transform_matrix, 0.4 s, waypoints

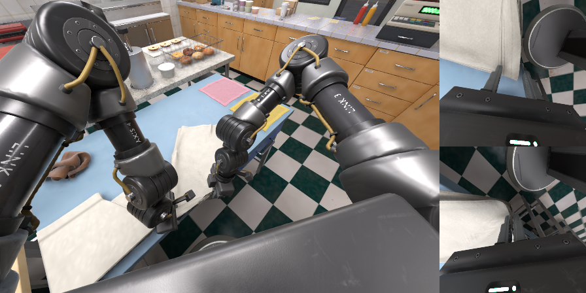R 324 -53 876, -8 27 -96, -100 -1 8, 5. L 292 102 858, 14 -5 -99, -99 -1 -14, 44. Base. Head -14 52. Camera 122 -20 1422, 60 -15 -78, -25 -97 0
right matrix: -0.014 -0.996 -0.083 0.324 -0.961 -0.009 0.275 -0.053 -0.275 0.084 -0.958 0.876; gripper: 0.005
left matrix: -0.001 -0.991 0.136 0.292 -0.999 -0.006 -0.048 0.102 0.049 -0.136 -0.990 0.858; gripper: 0.044
base: 0.000 0.000 0.000
head: -0.251 0.902

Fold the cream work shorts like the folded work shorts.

right matrix: -0.016 -0.996 -0.084 0.325 -0.962 -0.007 0.274 -0.052 -0.273 0.085 -0.958 0.876; gripper: 0.000
left matrix: 0.005 -1.000 0.024 0.299 -0.999 -0.006 -0.053 0.103 0.053 -0.023 -0.998 0.862; gripper: 0.026
